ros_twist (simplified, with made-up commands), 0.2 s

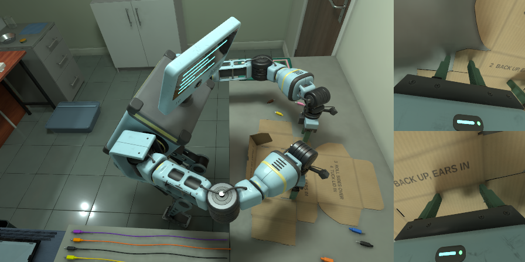R 623 -106 15, 4 0 -100, 12 -99 0, 90. L 648 146 29, 2 -10 -99, 12 -99 10, 42. Base. Camera 503 -645 927, -28 59 -76, 94 33 -9

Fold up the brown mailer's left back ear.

right_twist: {linear: {x: 0.000, y: 0.000, z: 0.000}, angular: {x: 0.00, y: 0.00, z: 0.00}}
right_gripper: {position: 0.090}
left_twist: {linear: {x: 0.003, y: 0.000, z: -0.042}, angular: {x: -0.01, y: 0.01, z: -0.01}}
left_gripper: {position: 0.042}
cmd_vel: {linear: {x: 0.000, y: 0.000}, angular: {z: 0.00}}
